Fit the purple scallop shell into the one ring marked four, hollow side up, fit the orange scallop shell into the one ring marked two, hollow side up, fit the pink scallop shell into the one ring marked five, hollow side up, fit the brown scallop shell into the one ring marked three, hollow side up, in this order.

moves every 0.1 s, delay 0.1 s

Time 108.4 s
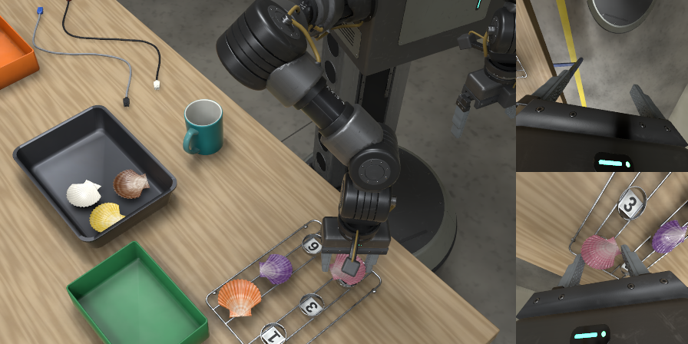C551 R538770412496600502400496499067e500662438 L602735468500600500591500541110e653642501

R500511500
R501508500
R501504501500500500510
R500501501500500500509
hold
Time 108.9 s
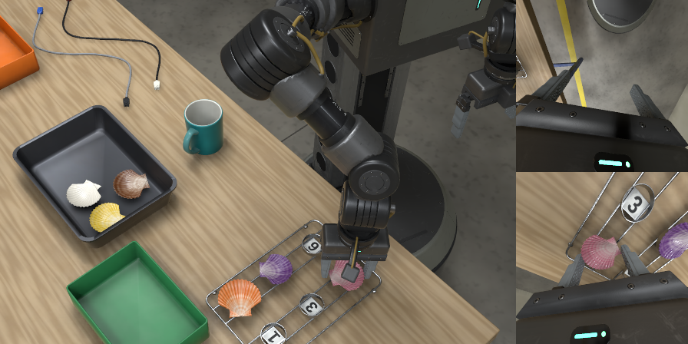C551 R538775412495600501400495499070e502664436 L602735468500600500591500541110e653642501

R500500500
hold
hold
R500495500
R499490501
R495484503
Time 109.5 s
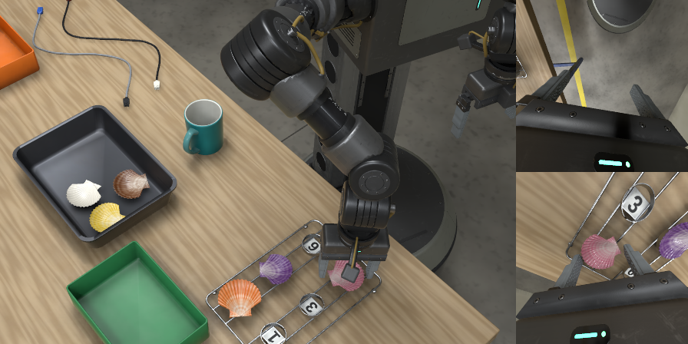C551 R538775412495600501400495499076e501664436 L602735468500600500591500541110e653642501

R488481506500500500511
R476481511499502500500
R465483516500503499500
R455487521500504499500
R450491523500504499500
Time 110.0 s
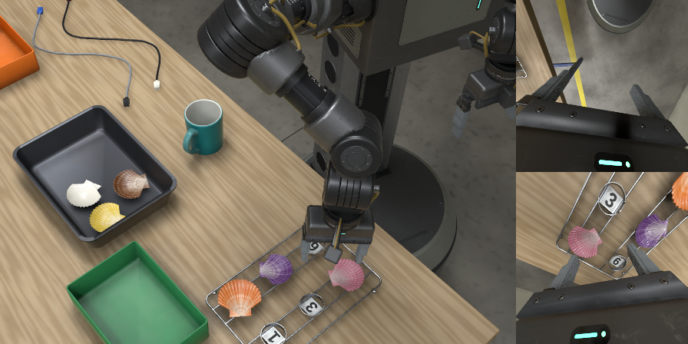C551 R531767415495600500400495501087e490659443 L602735468500600500591500541110e653642501

R448494525500505500500e444511534
R447494526500505500500
R447494526500504500500
R448494526500504500500
R451495525500504500500e463513544
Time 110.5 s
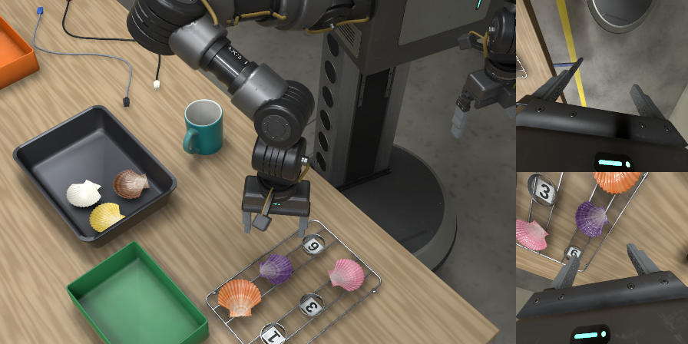C551 R503762428498600500400498509087e461665462 L602735468500600500591500541110e653642500

R454495524501504501500e476493543
R452494524501504501500e485481545
R451493526500505501500e487480548
R448493528500505500500
R447493529500504500500
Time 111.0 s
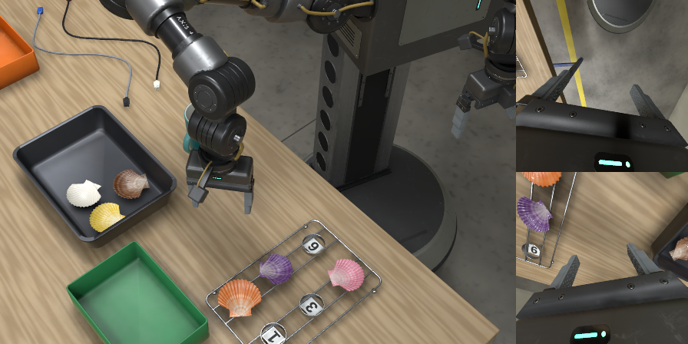C551 R479760440499600500401499516087e447664485 L602735468500600500591500542110e653642501

R448495529500504500500
R450495529500505500500
R450497529500505500500
R451500529500504500500e497498535
R454503527500504500500e496503529
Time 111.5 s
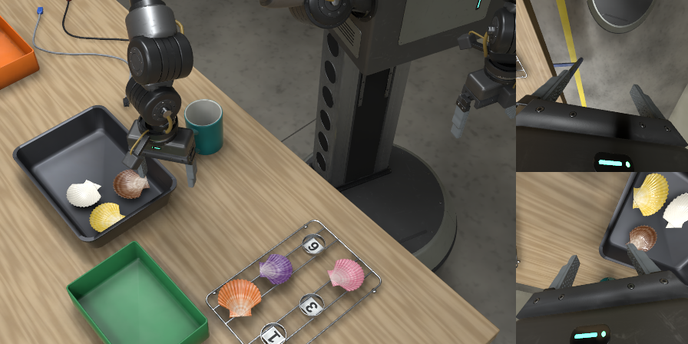C551 R452757454500600500403500524087e445657508 L602735468500600500591500541110e653642500

R460505523500504500500
R470504517
R481503512
R490501506500501500500
hold
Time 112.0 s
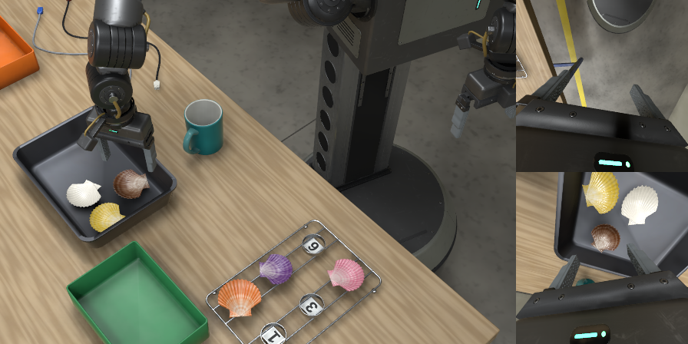C551 R435759464500600500404500528087e444658518 L602735468500600500591500541110e653642500

hold
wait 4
R501499500
hold
hold
hold
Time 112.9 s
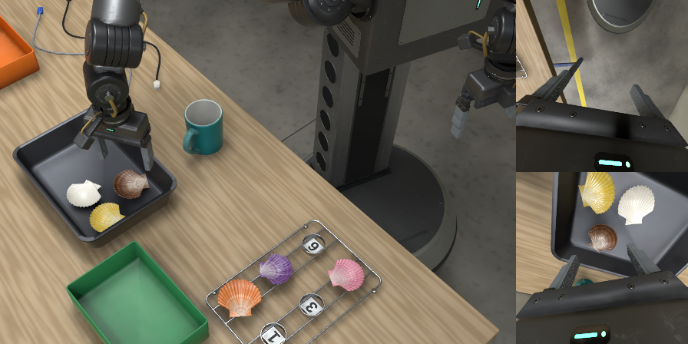C551 R433759465501600500404501529087e444658518 L602735468500600500591500541110e653642500

R500505500
R500511500
R500519500
R500526501500500501500
R500531501
R500532501
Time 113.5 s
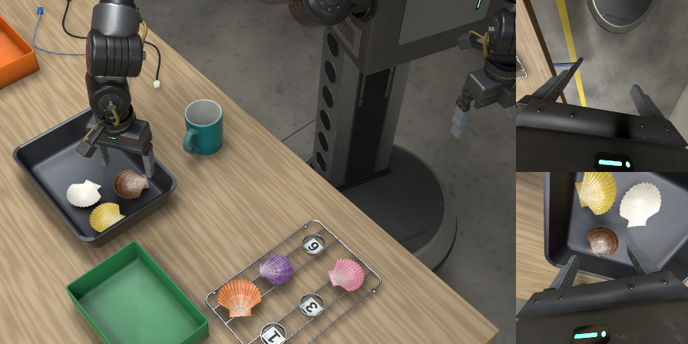C551 R433766465500600500404500529087e442661516 L602735468500600500591500541110e653642500

R500527500
R501519500
R501511500
R501506501
R500502500
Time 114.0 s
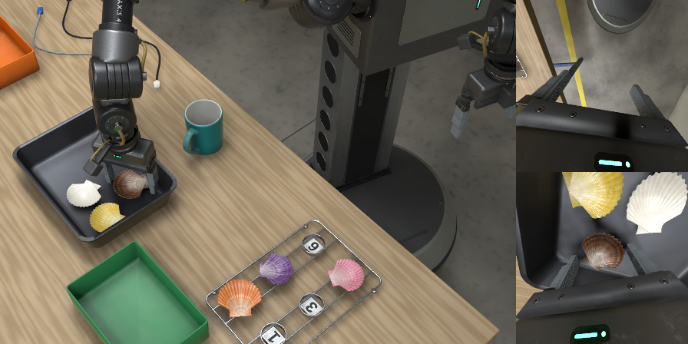C551 R433778465500600500404500529087e439668512 L602735468500600500591500541110e653642500

hold
hold
R500499500500500500484
hold
hold
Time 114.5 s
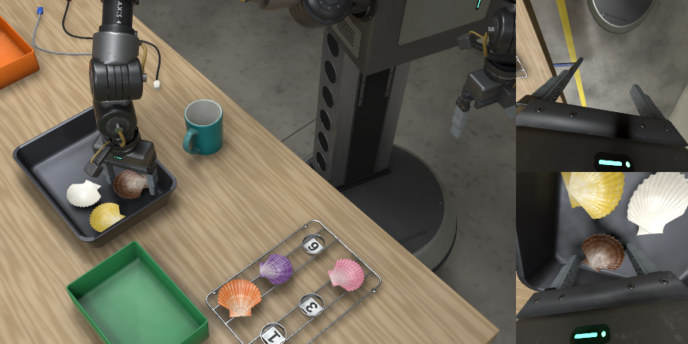C551 R433779465500600500404500529077e439668512 L602735468500600500591500541110e653642500

hold
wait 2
R501497500
R501493500
R500483501
R501474500
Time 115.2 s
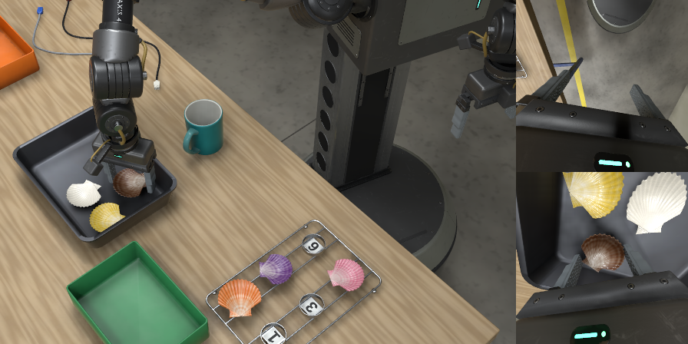C551 R433777465500600500404500529075e439668513 L602735468500600500591500541110e653642500

R504466498
R508464494e508483507
R516468488e506487501
R525477481500500499500
R534488473
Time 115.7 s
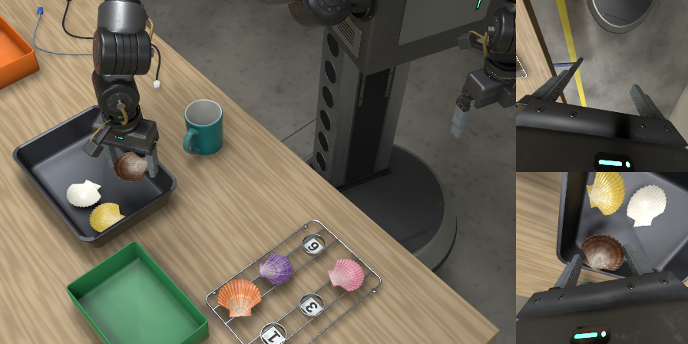C551 R438761462499600499404500529075e443660516 L602735468500600500591500541110e653642501

R541496468500500498500
R545500465
R546502465
R546503466499500499500
R546504465499500498500
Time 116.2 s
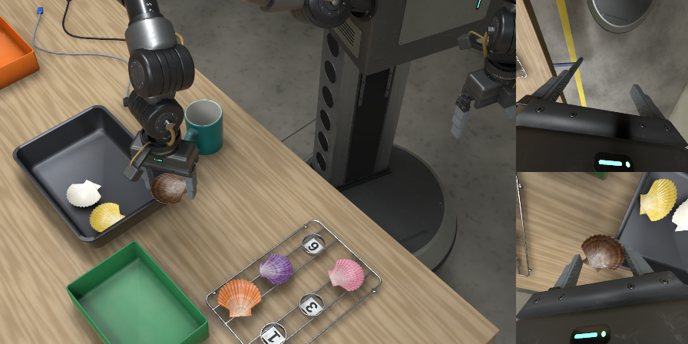C551 R459759446501600500404501529075e443662502 L602735468500600500591500541110e653642500

R545505465e505521456
R545506465e509518454
R542506468500500499500e511518457
R539505470499500498500e513515461
R537504471e518504464
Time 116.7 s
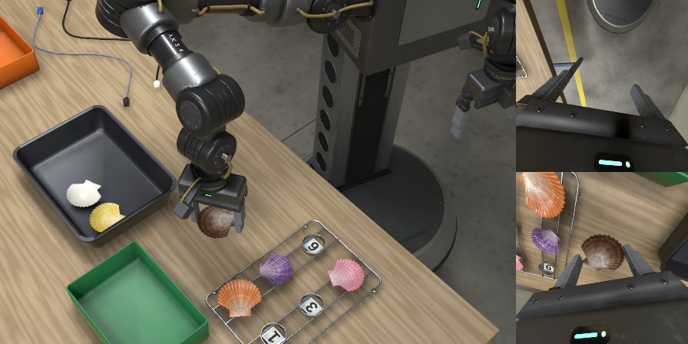C551 R480762430503600499404503529075e447672479 L602735468500600500591500541110e653642501

R536504471e528485464
R539504470499500499500e537476462
R543504467499499498500e540479462
R546505466
R546506465499500498500
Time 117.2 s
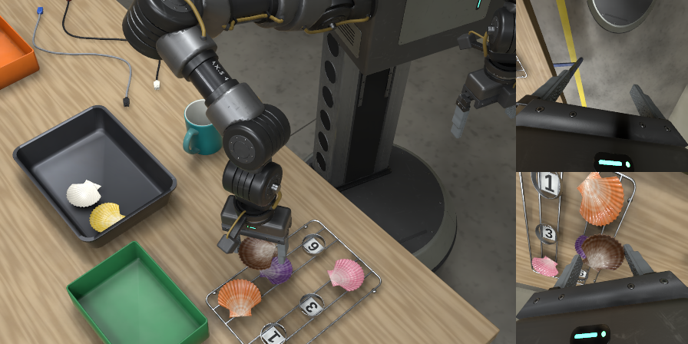C551 R501765414505600499404505529075e462667460 L602735468500600500591500541110e653642500

R544505466499500498500
R540504469
R534503474499499498500
R524502481
R514501488
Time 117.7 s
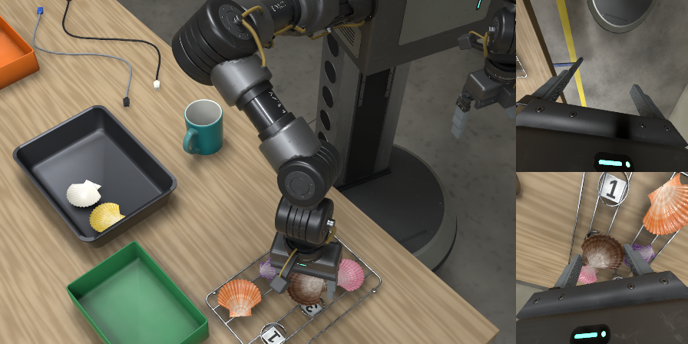C551 R522768399507600499405507529075e483665444 L602735468500600500591500541110e653642501

R507500495
hold
hold
R500499500
hold
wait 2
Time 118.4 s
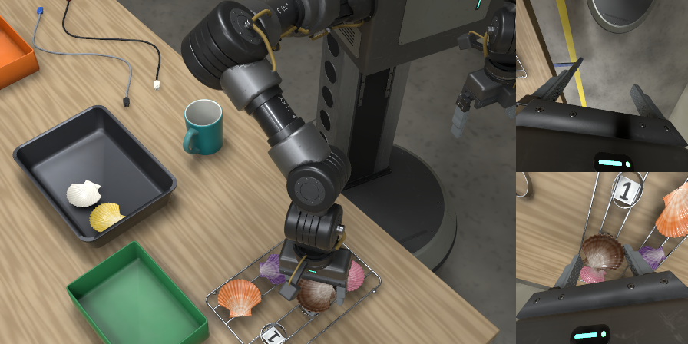C551 R524768397508600498405508529075e487665442 L602735468500600500591500541110e653642501

R499499500
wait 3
R500503500
R500506500
R500510500501500500500
R500512500
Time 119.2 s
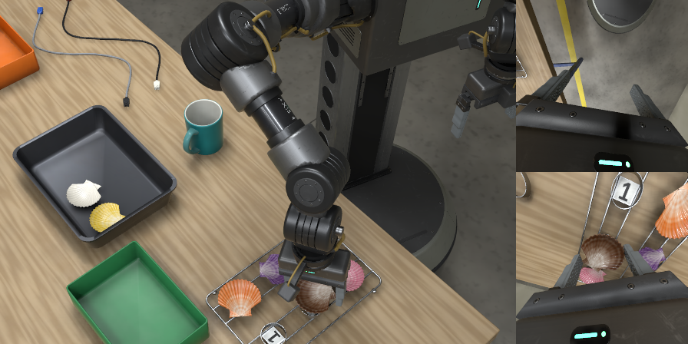C551 R524769397508600498405508529075e487666441 L602735468500600500591500541110e653642500

R500513500501500500500
R500511500
R500507500
R501504500500500500510
R501501500500500500509
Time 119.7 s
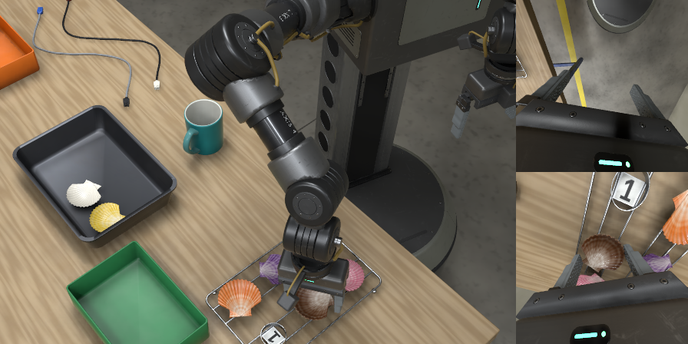C551 R524775397508600500405507529075e488669439 L602735468500600500591500541110e653642501

hold
R500500500
hold
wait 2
R500496500
R499491500
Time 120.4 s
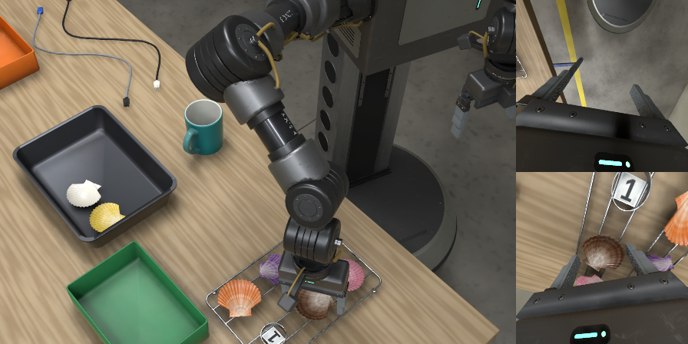C551 R524776397508600500405507529084e488669439 L602735468500600500591500541110e653642500

R499482501
R499473501500500500526
R499461500
R500454500
R500453500
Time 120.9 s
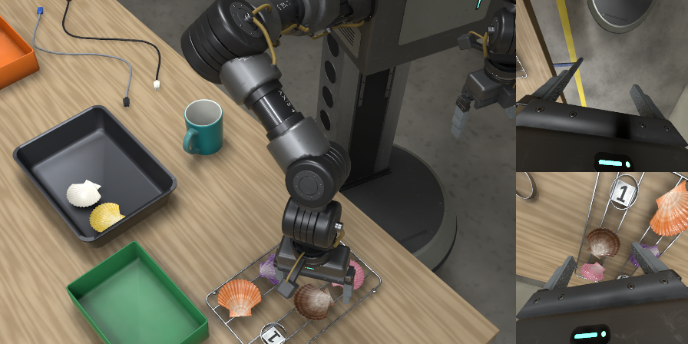C551 R523765397508600500405508529102e487663443 L602735468500600500591500541110e653642500

R500458501
R500469500
R500480500
R500491500
hold
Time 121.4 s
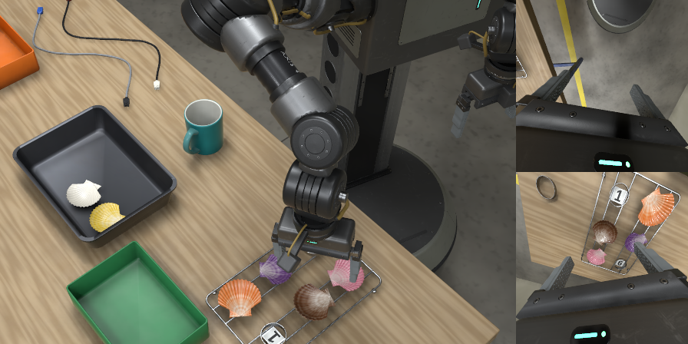C551 R523746397508600500405508529110e487653449 L602735468500600500591500541110e653642500

hold
R500500500
hold
hold
hold
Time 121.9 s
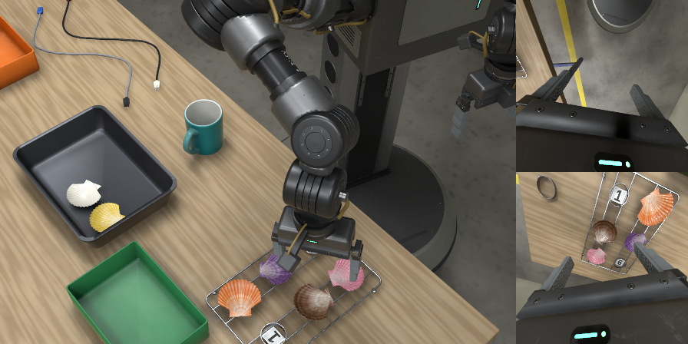C551 R523746397508600500405507529110e488652449 L602735468500600500591500541110e653642500

hold
hold
